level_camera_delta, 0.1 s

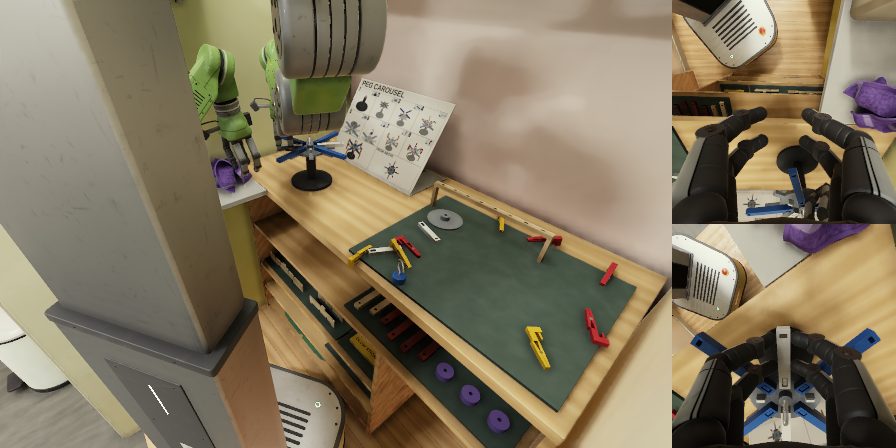R -163 418 991, 0 100 -1, -12 1 99, 14, tips 18 -15 145, 18 15 145, -18 15 145, -18 -15 146. L -246 402 807, 9 99 7, -62 0 79, 38, tips 18 27 147, 18 -27 147, -18 -27 147, -18 27 147. Base. Camera 558, 0 60 80, 100 0 0

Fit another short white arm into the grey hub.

R501485499500500500519t500487501i500513501m500513501r500487501 L500500500t500500500i500500500m500500500r500500500 B500500500
